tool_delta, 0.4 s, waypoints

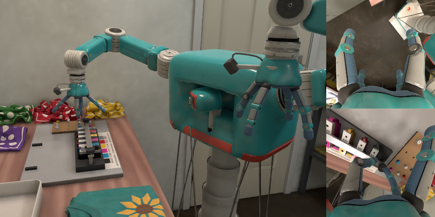R -320 369 1071, 0 100 -1, -8 1 100, 23, tips 0 -18 123, 96 0 108, 0 18 123, -96 0 109. L 216 187 524, 0 100 -1, -64 1 77, 126, tips 0 73 123, 73 0 123, 0 -73 123, -73 0 123. Base. Camera 488, 1 30 95, 100 -3 0

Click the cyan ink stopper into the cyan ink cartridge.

R517574533500500501498t500501500i500500500m500499500r500500500 L500500500 B500500500
